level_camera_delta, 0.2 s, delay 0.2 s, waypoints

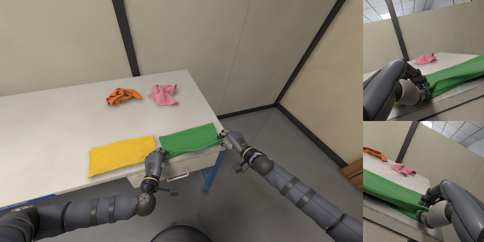R 189 595 408, -40 77 50, -22 -61 76, 7, tips 16 37 124, 21 60 125, 4 59 125, -12 60 121, -28 61 109. L -67 595 325, 32 69 65, 23 61 -76, 1, tips 14 -39 124, 21 -55 126, 4 -55 125, -12 -55 122, -28 -56 109. Base. Head 0 48. Camera 1423, 0 74 67, 100 0 0

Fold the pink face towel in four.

R499498501495500498519t499487501i500509501m500510500r500510500l500510500 L500498501498500499521t501512500i500488500m501488500r500488500l501488500 B500500500 E500500
